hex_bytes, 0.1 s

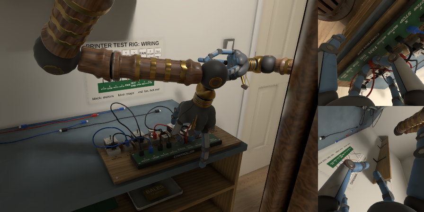R 211 198 971, -99 0 -15, 0 -100 0, 23, tips 0 -21 179, 146 0 157, 0 22 179, -143 0 160. L 104 414 717, -18 93 33, -88 0 -47, 18, tips 0 20 176, 108 0 179, -1 -17 178, -94 0 179. Base. Camera 451, 0 37 93, 100 -1 0

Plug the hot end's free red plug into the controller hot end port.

800800800800800800E198008008008008008008008008008008008008057F97F6800800800DC28007F78138008008007F6820809800800800800800800
